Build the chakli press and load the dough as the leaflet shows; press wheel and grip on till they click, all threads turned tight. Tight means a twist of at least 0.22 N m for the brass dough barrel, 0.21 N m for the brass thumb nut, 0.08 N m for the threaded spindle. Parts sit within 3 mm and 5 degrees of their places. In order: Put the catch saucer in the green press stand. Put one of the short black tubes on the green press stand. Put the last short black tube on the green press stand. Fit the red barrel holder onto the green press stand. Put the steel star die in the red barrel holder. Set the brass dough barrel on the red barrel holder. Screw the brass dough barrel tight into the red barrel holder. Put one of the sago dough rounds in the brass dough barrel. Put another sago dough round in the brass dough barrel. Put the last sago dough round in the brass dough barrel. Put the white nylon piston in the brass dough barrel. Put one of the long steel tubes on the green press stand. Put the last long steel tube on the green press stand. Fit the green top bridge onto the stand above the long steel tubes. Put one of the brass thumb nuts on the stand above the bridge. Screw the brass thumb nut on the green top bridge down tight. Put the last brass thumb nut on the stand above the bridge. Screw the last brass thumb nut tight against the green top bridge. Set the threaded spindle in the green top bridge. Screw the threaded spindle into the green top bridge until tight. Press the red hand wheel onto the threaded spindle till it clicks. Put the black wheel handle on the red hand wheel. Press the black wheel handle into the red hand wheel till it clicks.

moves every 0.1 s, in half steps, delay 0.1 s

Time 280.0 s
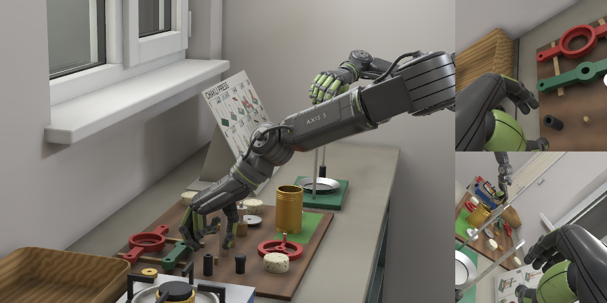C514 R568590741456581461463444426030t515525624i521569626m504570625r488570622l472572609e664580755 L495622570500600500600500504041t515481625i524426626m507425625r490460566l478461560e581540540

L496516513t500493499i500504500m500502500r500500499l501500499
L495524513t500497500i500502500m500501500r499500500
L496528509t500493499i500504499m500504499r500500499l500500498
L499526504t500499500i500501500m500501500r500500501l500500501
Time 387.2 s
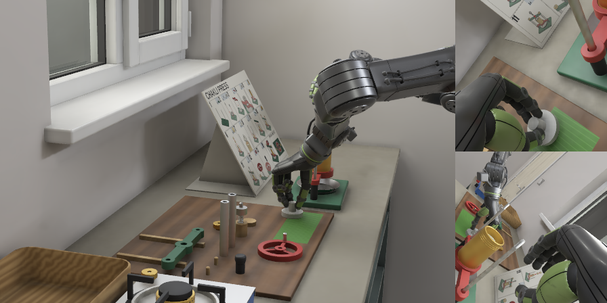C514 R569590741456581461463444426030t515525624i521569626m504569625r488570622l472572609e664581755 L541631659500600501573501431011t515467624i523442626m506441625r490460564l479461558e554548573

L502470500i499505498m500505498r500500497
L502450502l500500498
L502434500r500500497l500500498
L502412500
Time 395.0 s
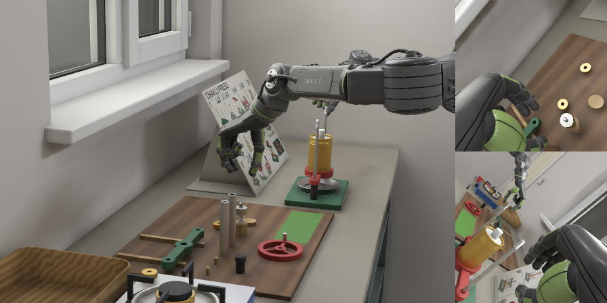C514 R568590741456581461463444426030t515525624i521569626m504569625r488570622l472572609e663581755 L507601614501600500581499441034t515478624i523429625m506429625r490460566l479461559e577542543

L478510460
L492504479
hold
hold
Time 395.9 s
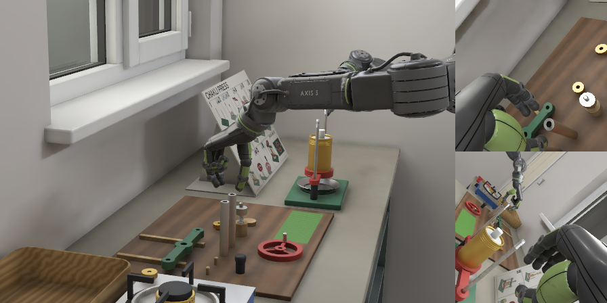C514 R568590741456581461463444426030t515525624i521569626m504569625r488570622l472572609e663581755 L503605607500600500580500441034t515478624i523429625m506429625r490460566l479461559e577542542

L507534507
L505536505
L502534502
L502526500
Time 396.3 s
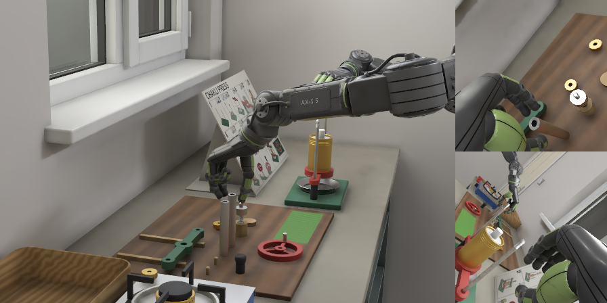C514 R569590741456581461463444426030t515525624i521569626m504569625r488570622l472572609e663581755 L505612609500600500580500440034t515478624i523429625m506429625r490460566l479461559e576542543

L502518500
L504508501
hold
hold
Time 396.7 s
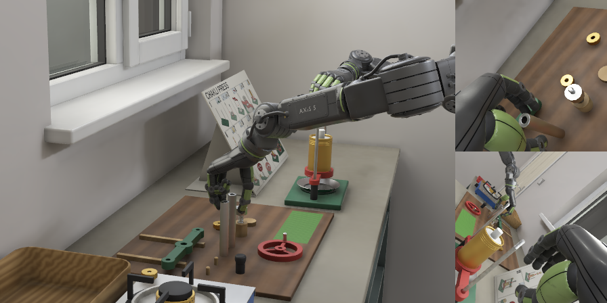C514 R568590741456581461463444426030t515525624i521569626m504569625r488570622l472572609e663581755 L505617609500600500580500441034t515478624i523429625m506429625r490460566l479461559e575542544

L502496500
Lt500495500i500505500m500505500
hold
Lt500495500i500505500m500505500
Lt500496500i500505500m500505500
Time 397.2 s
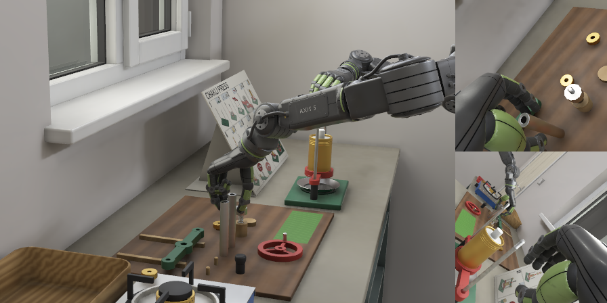C514 R568590741456581461463444426030t515525624i521569626m504569625r488570622l472572609e663581755 L505617609500600500580500441027t515474624i523433626m506432626r490460566l479461559e575542544

Lt500496500i500505500m500505500
Lt500496500i500505500m500505500
Lt500496500i500506500m500505500
Lt500496500i500506500m500505500
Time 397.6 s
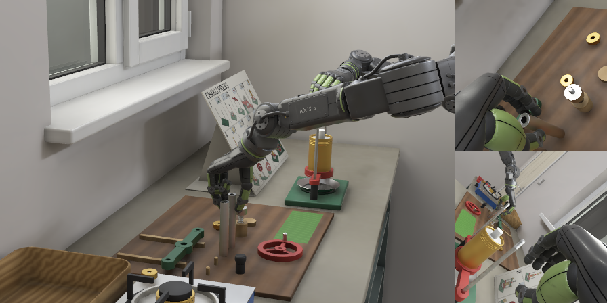C514 R568590741456581461463444426030t515525624i521569626m504569625r488570622l472572609e663581755 L505617609500600500580500441016t515470624i523438626m506438626r490460566l479461559e575542544

Lt500496500i500506500m500506500
Lt499500500i500501500m500503500
Lt500494498i499503498m500502498
Lt501489496i499504497m500503497r500500497l500500498
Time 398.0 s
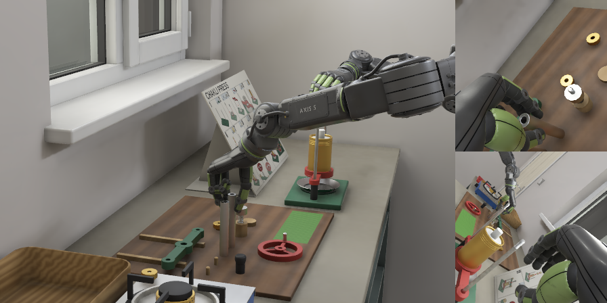C514 R569590741456581461463444426030t515525624i521569626m504569625r488570622l472572609e663581755 L505616609500600500580500441011t515469625i524443626m506443626r490460566l479461559e575542544

L502496500t501487496i499505498m500504497
L502484500m500505498r500500497l501500497
L502468502i499506498r500500497
L504450501l501499498
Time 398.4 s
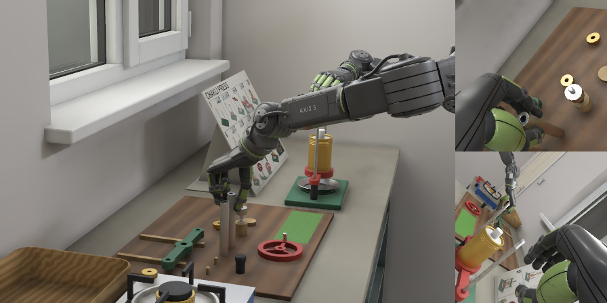C514 R568590741456581461463444426030t515525624i521569626m504569625r488570622l472572609e663581755 L505616609500600500580500441009t515466624i524442625m506442625r490460563l479461557e575542544

L504436501r500500497l500500498
L504422501t501488496i498506498m500506497r500500497l500500498
L507414507l500500498
L521418534500504500500r500499497l500499498
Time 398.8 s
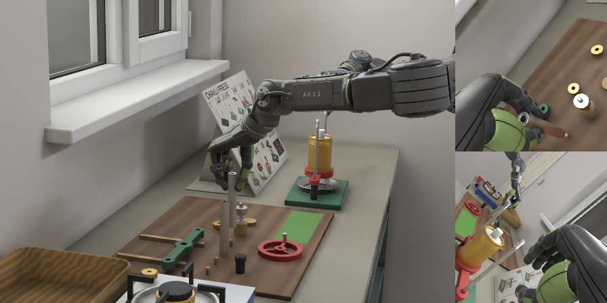C514 R569590741456581461463444426030t515525624i521569626m504569625r488570622l472572609e663581755 L505601609500600500580500441009t515466624i524443625m506442625r490460559l479460554e578542541

L536428568500508500500i499507498l500499498
L550446594500512500500
L557460609500514500500e460480535
Re500496500 L559468612500514500500r499499499l500499499e454472544
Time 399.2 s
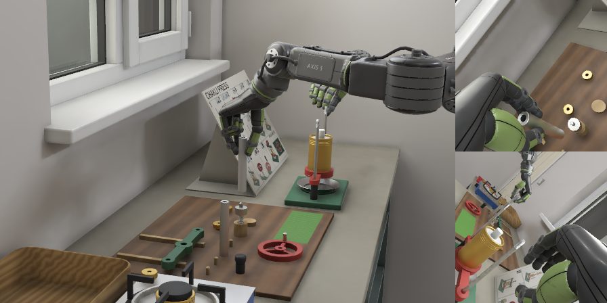C514 R569590741456581461463444426030t515525624i521569626m504569625r488570622l472572609e663581755 L511588622500600500577500436009t515466624i524443625m507442625r490459557l479459552e575540544

L559468612500514500500e451464553
L561468610500514500500e451464559
L561468610500514500500r500498499
L561468610500514500500
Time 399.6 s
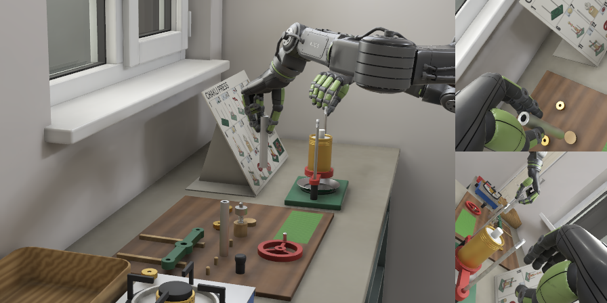C514 R568590741456581461463444426030t515525624i521569626m504569625r488570622l472572609e664581755 L524582646500600500570500428009t515466624i524443626m507442625r490458556l478458551e564533555

L561468612500516500500
L561468612500516500500
L561468610502514500500e467460600
L561466610502514500500e476458603
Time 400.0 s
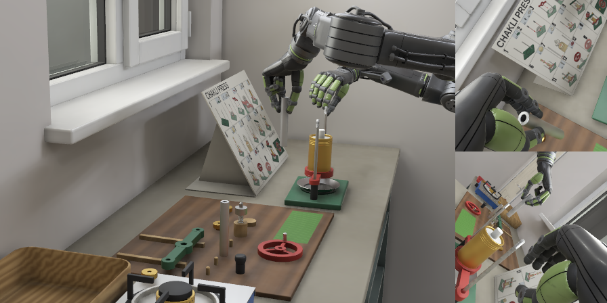C514 R568590741456581461463444426030t515525624i521569626m504569625r488570622l472572609e664581755 L536576670500600499561499421009t515466624i524443626m507442625r490457556l478458551e554526574

L559468609500514500500e483462608
L559468611500514502500e490468610
L559468611502514502500e498472611
L558470605502514500500e505480607
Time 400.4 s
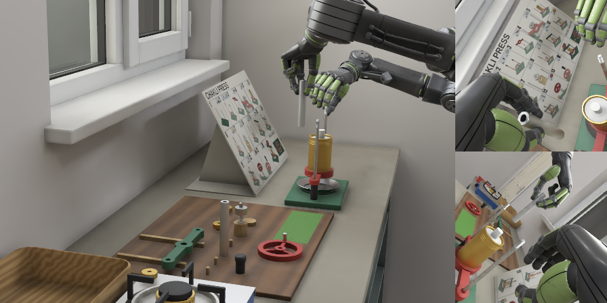C514 R569590741456581461463444426030t515525624i521569626m504569625r488570622l472572609e664581755 L549569694500600499553500415009t515466624i524443626m507442625r490457556l478458551e551517597

L554470597502512500500e512482602
L548474584500510500500e516488589
L541478569500510500500e519488572
L531484551502508500500
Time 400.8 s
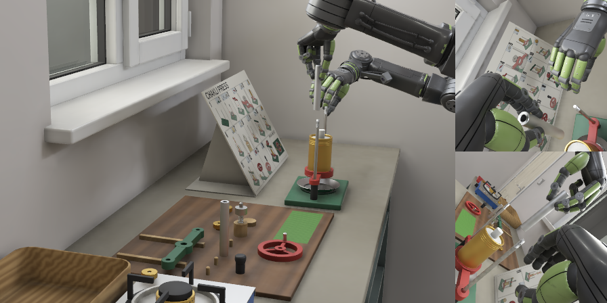C514 R569590741456581461463444426030t515525624i521569626m504569625r488570622l472572609e664581755 L560564716500600499545500411009t515466624i524443626m507442625r490457556l478458551e553513619

L522486536
L511492516502502500500
hold
L499498496
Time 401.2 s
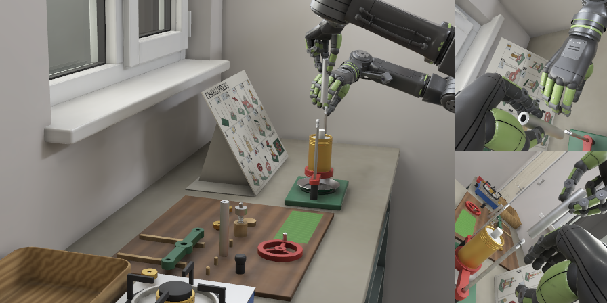C514 R569590741456581461463444426030t515525624i521569626m504569625r488570622l472572609e664581755 L565561725500600500541500409009t515466624i524443626m507442625r490457556l478458551e556512627

L499498496500500502500
hold
Lt502488497
hold
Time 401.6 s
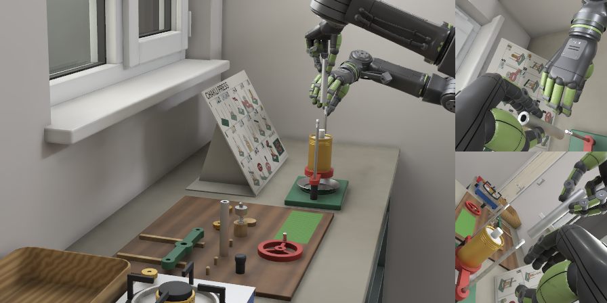C514 R569590741456581461463444426030t515525624i521569626m504569625r488570622l472572609e664581755 L565561725499600500541500409009t515466624i524443626m507442625r490457556l478458551e556512627

L504498501
L507500503
L509502502
L509504502
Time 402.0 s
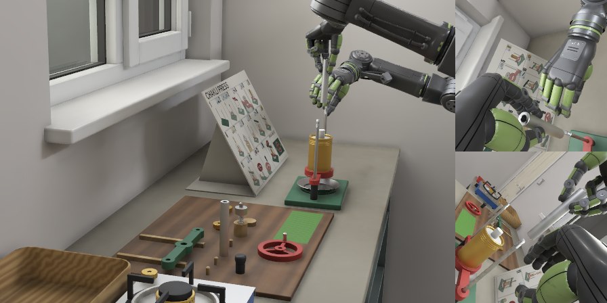C514 R569590741456581461463444426030t515525624i521569626m504569625r488570622l472572609e664581755 L566562725499600500541500409009t516466624i524443626m507442625r490457556l478458551e556512628

L509504502
L509502502
hold
hold
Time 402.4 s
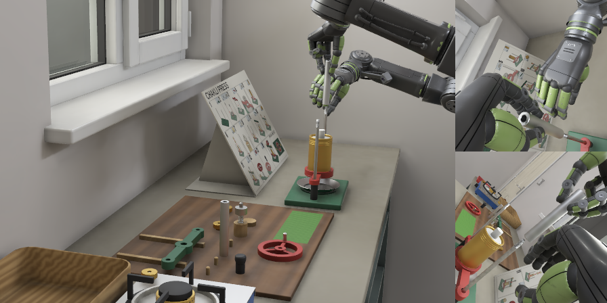C514 R569590741456581461463444426030t515525624i521569626m504569625r488570622l472572609e664581755 L567563726499600500541500409009t516466624i524443626m507442625r490457556l478458551e556512629

hold
L501500496
L501502496
L501504494
L501506496
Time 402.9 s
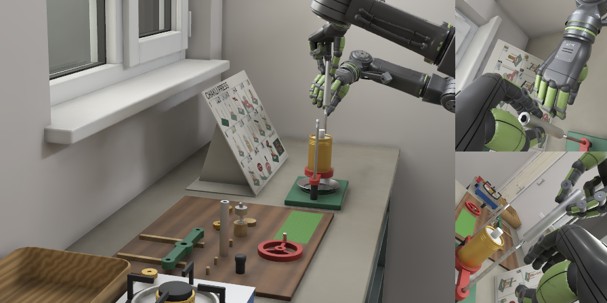C514 R569590741456581461463444426030t515525624i521569626m504569625r488570622l472572609e664581755 L567563726499600500541500409009t516466624i524443626m507442625r490457556l478458551e556512629

L502506498
L502506498
L502508498
L500508498
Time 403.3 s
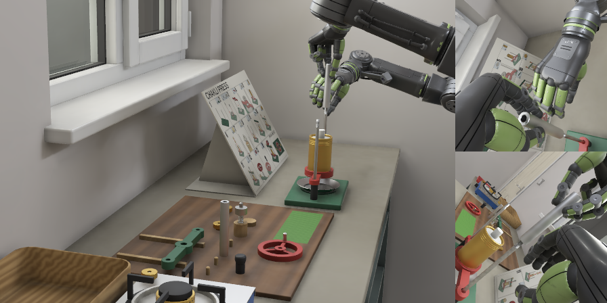C514 R569590741456581461463444426030t515525624i521569626m504569625r488570622l472572609e664581755 L567565726499600500541500409009t516466624i524443626m507442625r490457556l478458551e556513629

L500506498
L502506498
L501504496
hold
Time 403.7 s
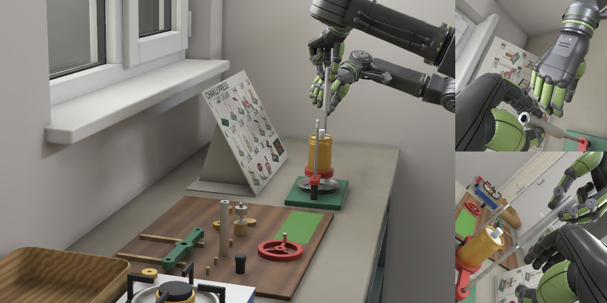C514 R569590741456581461463444426030t515525624i521569626m504569625r488570622l472572609e664581755 L567567726499600500541500409009t516466624i524443626m507442625r490457556l478458551e555514629

L502498498
hold
hold
L500508498
L499522496
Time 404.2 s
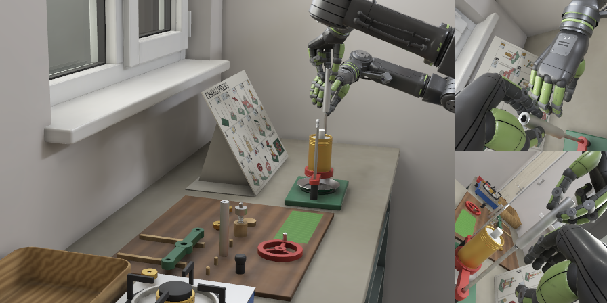C514 R569590741456581461463444426030t515525624i521569626m504569625r488570622l472572609e664581755 L567568726499600500541500409009t516466624i524443626m507442625r490457556l478458551e555514629

L499534496
L499542496
L501552496e495522505
L499558496e495524507
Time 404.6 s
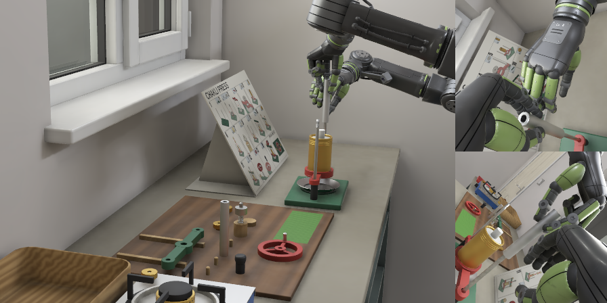C514 R569590741456581461463444426030t515525624i521569626m504569625r488570622l472572609e664581755 L567576726500600500541500409009t516466624i524443626m507442625r490457556l478458551e554518630

L500560498e496530509
L502562498e496532509
L502562498
Rm500504500 L500556500
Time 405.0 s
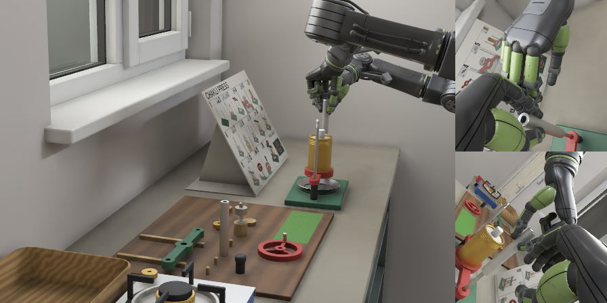C514 R569590742456581461462444426028t515525624i521568625m504567625r488570622l472572609e664581755 L567591725499600500541501409009t516467624i524444625m507443625r490457556l478458551e553525631

L502550500t501487496m499505499
Ri500505500m501504500 L502542500
Rm501504501 L502530500
Ri500507501 L502520500
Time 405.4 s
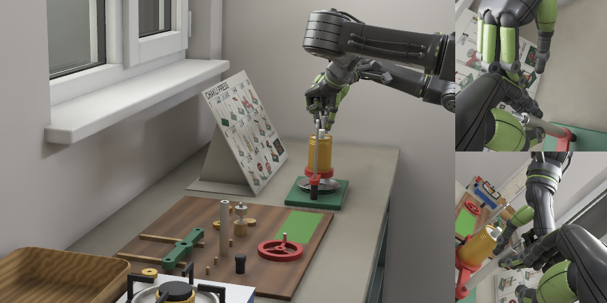C514 R569590742456581461463444426027t515525624i521565624m504568625r488570622l472572609e664581755 L567600725500600501541501409009t516467624i524443626m506443626r490457556l478458551e552530632

Rm501504501 L502510500
Ri500508502
Ri500509501
hold
Ri501509501 Lt500490497i499505498m500503498
Ri501510501 L500498498498502500500t500497499i500502499m500501499
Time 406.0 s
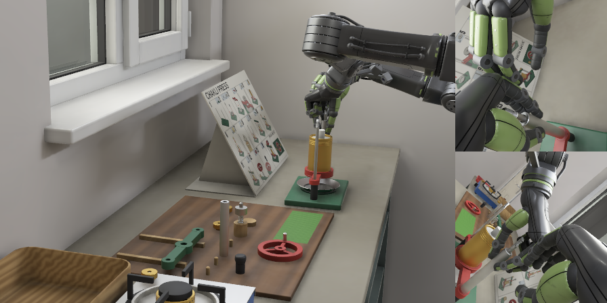C514 R569590742456581461463444426029t515525624i521566625m504570625r488570622l472572609e664581755 L567602725500600502541502409009t516467624i524443626m506443626r490457556l478458551e552532632

L500492498t500501500i500499500m500499500
Ri500510501m500501500 L502474498498500502500t500503500i500497500m500497500
L502452498498498502500t500505500i500495500m500495500e504468501
Rm499499500 L504422499t499513500i500486499m500486500r500502504l500502504e505454497
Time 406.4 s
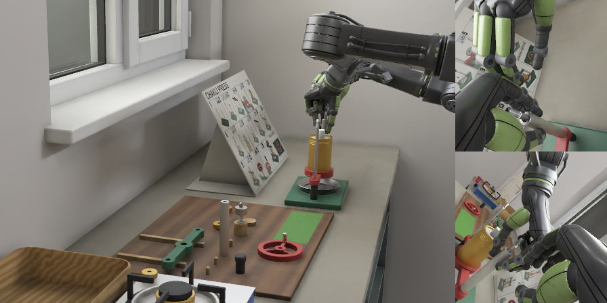C514 R569590742456581461463444426031t515525624i521569625m505572625r488570622l472572609e664581755 L567599725499600502541502409014t516469625i524440626m506441625r490457556l478458551e552532631

Rm500498500 L504400501t499510500i500485499m500488500l500501503e509444496
L504380501t499505500i500484499m500492500r500502507l501502506e513436495
Ri500504501 L502370498500500500500i500485500r500501504l500500503e514434487
Ri500497500 L485400466500492500500i501488500r500500504l500500503
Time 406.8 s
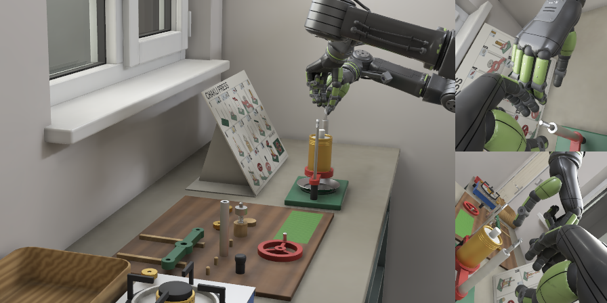C514 R569590742456580460463443427033t515525624i521577626m504568625r488570622l472572609e664581755 L567579725499600502542502409035t515479625i523429624m506428626r490459561l478460556e553521629

Ri500493499 L465444427500484500500i501498501m501500500r500500502l500500502
Ri500493499 L451486400500480498500i501505501r500500502
L444514387500476498500i500507501r500500502e484510401
L444530385498476500500i500506500l501500501e490516398
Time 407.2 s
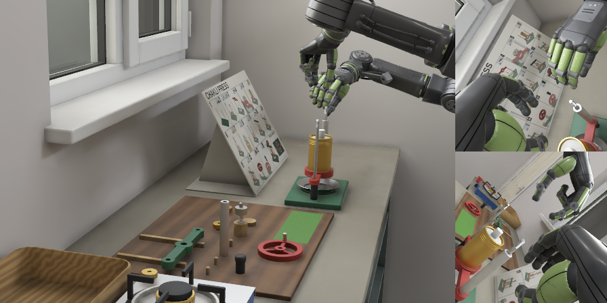C514 R569590741456581461463444426031t515525624i521570625m504569625r488570622l472572609e664581755 L559570709500600502553502415037t515478625i524425625m507428626r490459565l478460558e552515615

L446532386498476500500r500501501e496522399
L447530388498476500500e502526398
L445528391500476500500l500501501e509532402
L445530389500474500500e517534401
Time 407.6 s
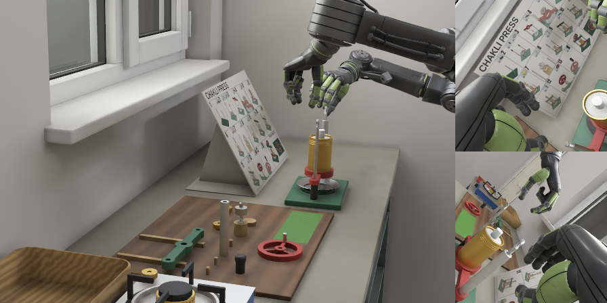C514 R569590741456581461463444426030t515525624i521570625m504569625r488570622l472572609e664581755 L546577684499600501567502426035t515478625i524429625m507428626r490460566l479460559e551519592

L446532386498474498500e523536403
L447530388498476500500e531536410
L445530391498476500500e536536415
L447530390500476500500e543534420
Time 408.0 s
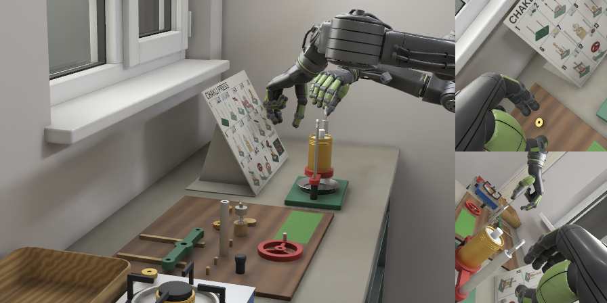C514 R569590741456581461463444426030t515525624i521570625m504569625r488570622l472572609e664581755 L534584660499600501580501440035t515478625i524429625m507428626r490460566l479461560e556527570

L447530390500476500500
L447528390500476500500
L445530391498476500500
L445530391498474500500
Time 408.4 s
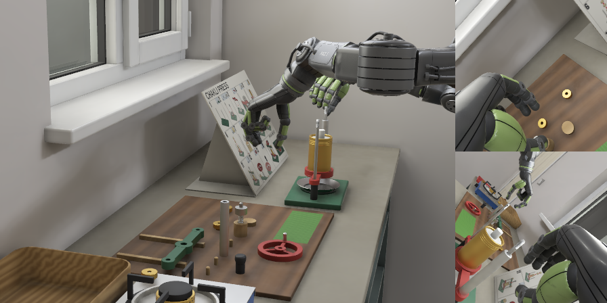C514 R569590741456581461463444426030t515525624i521570625m504569625r488570622l472572609e664581755 L521592633499600501591501458035t515478625i524429625m507428626r490460566l479461560e569537550

L447530390498474500500
L447528390500476500500
L450528392500476500500
L454524405498478500500
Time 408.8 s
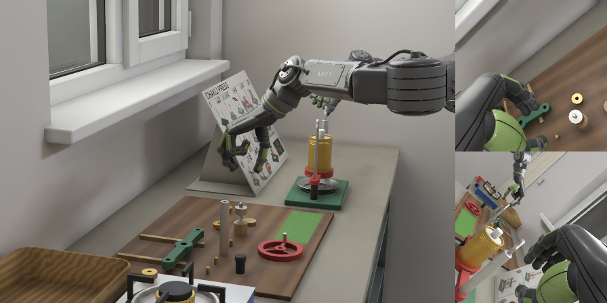C514 R568590741456581461463444426030t515525624i521570625m504569625r488570622l472572609e664581755 L510598612500600501596500473035t515478625i524429625m507428626r490460566l479461560e577541543

L461520418498482500500
L471514438500486500500
L481508457500490502500
L492504479
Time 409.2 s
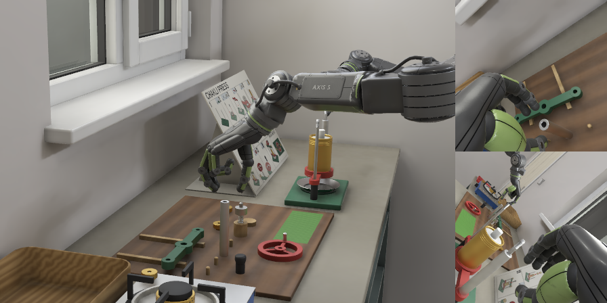C514 R568590741456581461463444426030t515525624i521570625m504569625r488570622l472572609e664581755 L502603596500600501599500485035t515478625i524429625m507428626r490460566l479461560e581543539

hold
hold
hold
L502496500
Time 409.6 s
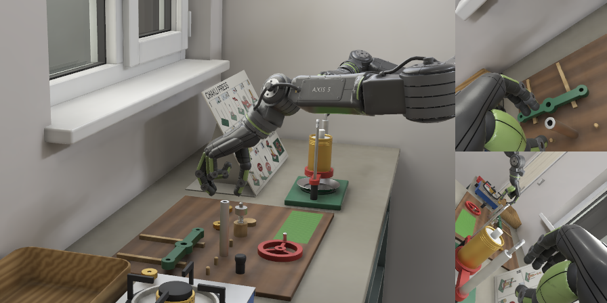C514 R569590741456581461463444426030t515525624i521570625m504569625r488570622l472572609e664581755 L501603594500600500599501487035t515478625i524429625m507428626r490460566l479461560e582543539

L502498502
L504506507
L503516514500500498500
L503526514
L502534512
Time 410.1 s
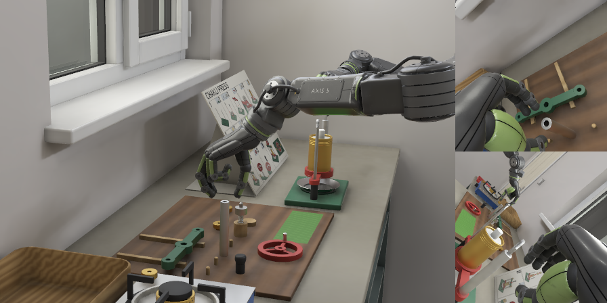C514 R569590741456581461463444426030t515525624i521570625m504569625r488570622l472572609e664581755 L501605595500600500599500487035t515478625i524429625m507428626r490460566l479461560e580543540

L503538505
L502536502
L504528499
L502518500
